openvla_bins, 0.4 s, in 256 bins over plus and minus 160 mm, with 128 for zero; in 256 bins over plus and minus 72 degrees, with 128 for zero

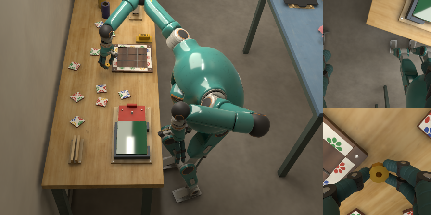R -307 -246 2058, -7 64 77, -64 56 -52, 17, tips 0 -17 144, 12 16 146, -12 17 146. L 55 163 1534, -7 64 77, -31 -74 59, 126, tips 0 75 145, 12 -74 147, -12 -74 147. Base. Camera 1518, 7 -64 -77

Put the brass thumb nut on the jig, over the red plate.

128 128 128 128 128 128 4 128 128 128 128 128 128 128 128 128 128 128 128 128 128 128 255 128 128 128 128 128 128 128 128 128 111 177 128
